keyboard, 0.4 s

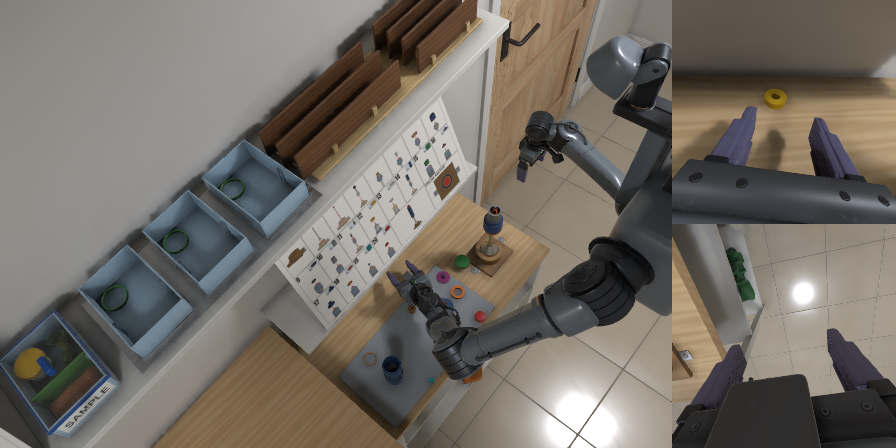R 386 1571 1103, 0 100 0, 68 0 73, 94. L -63 1636 794, -45 41 80, 87 -1 49, 60. Base. Camera 1694, -14 85 51, 99 16 0

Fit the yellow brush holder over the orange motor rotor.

L> a20 f20 w17 q1
